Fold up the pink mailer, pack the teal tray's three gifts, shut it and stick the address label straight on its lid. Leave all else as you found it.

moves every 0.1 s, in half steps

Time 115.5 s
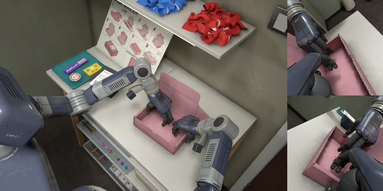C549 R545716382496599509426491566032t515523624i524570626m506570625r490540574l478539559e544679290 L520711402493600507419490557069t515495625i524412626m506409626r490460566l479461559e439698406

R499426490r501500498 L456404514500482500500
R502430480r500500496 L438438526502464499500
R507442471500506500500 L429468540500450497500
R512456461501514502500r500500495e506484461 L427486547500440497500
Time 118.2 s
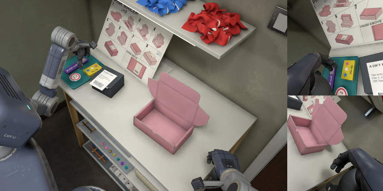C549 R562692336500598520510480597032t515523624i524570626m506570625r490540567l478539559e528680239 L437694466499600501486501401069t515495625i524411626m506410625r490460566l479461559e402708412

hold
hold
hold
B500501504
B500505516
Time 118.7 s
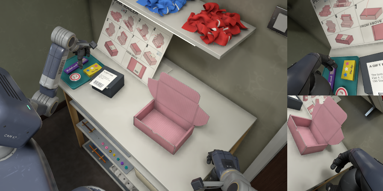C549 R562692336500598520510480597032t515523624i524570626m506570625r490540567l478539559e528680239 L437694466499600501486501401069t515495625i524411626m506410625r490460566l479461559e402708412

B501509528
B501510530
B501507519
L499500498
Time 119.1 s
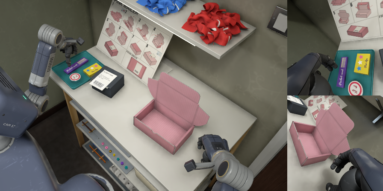C549 R556692351499598520502480598032t515523624i524570626m506570625r490540567l478539559e531680250 L421695471499600501494501400069t515495625i524411626m506410625r490460566l479461559e391708413

hold
R503500492501500502500
hold
hold
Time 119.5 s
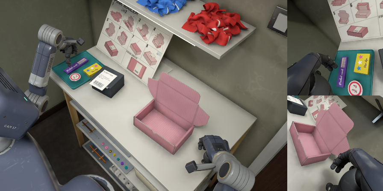C549 R557692349498598520502480598032t515523624i524570626m506570625r490540567l478539559e530680250 L422694470499600501494501400069t515495625i524411626m506410625r490460566l479461559e392708413

L496504501
L497518500
L497538497
L496566495
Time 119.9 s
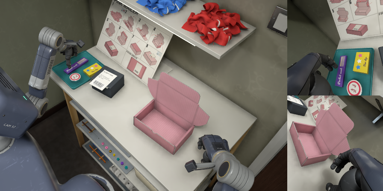C549 R557692350498598520502480598032t515523624i524570626m506570625r490540567l478539559e530680250 L422699470499600501494501400069t515495625i524411626m506410625r490460566l479461559e391711410

L495584497500500497500
L494572500
L494550500
L497524500500498500500
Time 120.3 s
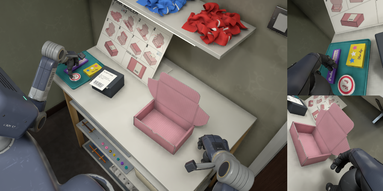C549 R557692350498598520502480598032t515523624i524570626m506570625r490540567l478539559e530680250 L421714470500600501494501400069t515495625i524411626m506410625r490460566l479461559e390720399

L499506498
hold
hold
L499514498
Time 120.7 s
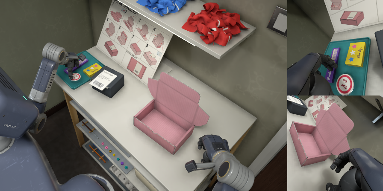C549 R557692350498598520502480598032t515523624i524570626m506570625r490540567l478539559e530680250 L421716470500600501495501400069t515495625i524411626m506410625r490460566l479461559e390720398

L499530498
L499540498
L499542498
L499534498
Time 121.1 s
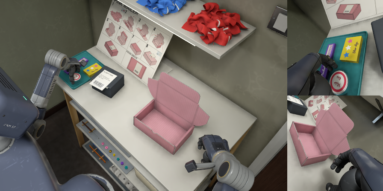C549 R557692350498598520502480598032t515523624i524570626m506570625r490540567l478539559e530680250 L421725469500600501494501400069t515495625i524411626m506410625r490460566l479461559e390723392

L497520500
L497510500
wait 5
L497498500
hold
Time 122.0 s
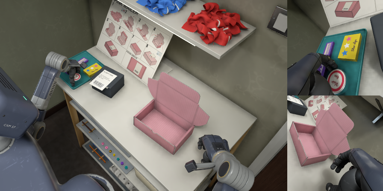C549 R557692350498598520502480598032t515523624i524570626m506570625r490540567l478539559e530680250 L421726470500600501495501400069t515495625i524411626m506410625r490460566l479461559e389724390

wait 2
Lt500497500i500504500m500505500
hold
Lm500505500
Lt500497500i500504500m500505500
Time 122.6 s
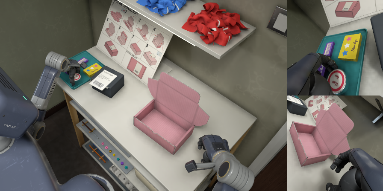C549 R557692350498598520502480598032t515523624i524570626m506570625r490540567l478539559e530680250 L421726470500600501495501400063t515493625i524415626m506415625r490460566l479461559e389724390

Li500504500m500505500
Lt500497500i500504500m500505500
Lt500497500i500504500m500505500
Lt500497500i500505500m500505500
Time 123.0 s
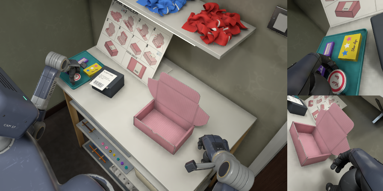C549 R557692350498598520502480598032t515523624i524570626m506570625r490540567l478539559e530680250 L421726470500600501495501400053t515490625i523420626m506421626r490460566l479461559e389724390

Lt500497500i500505500m500505500
Lt500501500i500505500m500500499
Lt500497499i500501499m500501499
Lt501492499i500502499m500503499r500499498l500499498
Lt501486499i500504499m500506499r500500497l501500497
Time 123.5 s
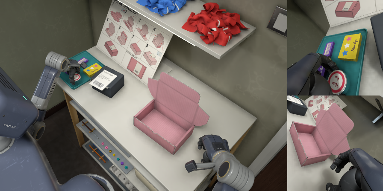C549 R557692350498598520502480598032t515523624i524570626m506570625r490540567l478539559e530680250 L421726470500600501495501400051t515490624i524423625m506423625r490460565l479461559e389724390

Lt501488499r500500497l501500497
Lt500488499i499507499m500507498r500500497l501500497
Lr500500497
L500496500r500500497l500500498
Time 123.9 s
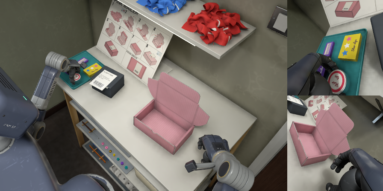C549 R557692350498598520502480598032t515523624i524570626m506570625r490540567l478539559e530680250 L421726470500600501495501400050t515489624i524423625m506424625r490460561l479461555e389724390

L500490500m500507499r500500497l500500498
L499480498
L499472498t501488499r500499497l500499498
L502454496
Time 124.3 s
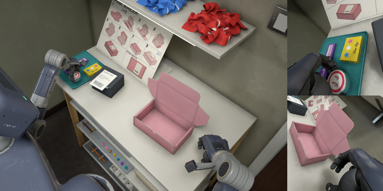C549 R557692350498598520502480598032t515523624i524570626m506570625r490540567l478539559e530680250 L421723470500600501495501400050t515489624i524423625m506424625r490460558l479460553e390723393

L503430495e499472551
L509418489500502500500r500499499l500499499
L518418484500506500500
L538432470500512500500
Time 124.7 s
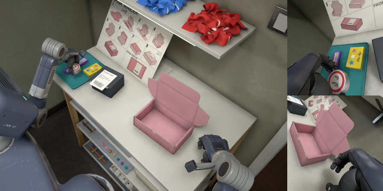C549 R557692350498598520502480598032t515523624i524570626m506570625r490540567l478539559e530680250 L424706468500600501492501400050t515489624i524423625m506424625r490459557l478459551e391716404

L562454452500520500500r499499499l500499499
L583474437499528498500
L598486427499532498500
L604492422500534500500
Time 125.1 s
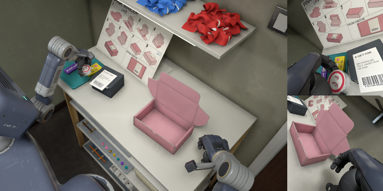C549 R557692350498598520502480598032t515523624i524570626m506570625r490540567l478539559e530680250 L442699455501600501473501404050t515489624i524423625m506424625r490458556l478458551e398713408

L604494422500536500500e541492502
L604494422500536500500e542488503
L604494422499536498500e549486502
L604494422499536498500
